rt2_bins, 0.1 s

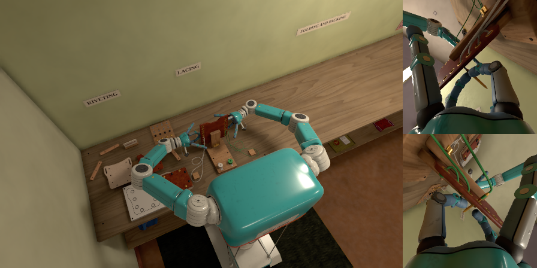R 495 -59 145, -18 97 -14, -1 14 99, 16, tips 0 -15 111, 96 0 108, 0 15 111, -96 0 108. L 499 85 146, 0 -99 -15, -1 15 -99, 0, tips 0 6 111, 91 0 113, 0 -6 111, -92 0 112. Base. Camera -244 330 1379, 51 -17 -84, -40 -92 -5

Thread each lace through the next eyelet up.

0 128 129 128 128 128 129 221 128 128 128 128 128 128 128 128 128 128 128 128 128 128 128 128 128 128 254 128 128 128 128 128 128 128 128 128 128 128 128 128 128 128
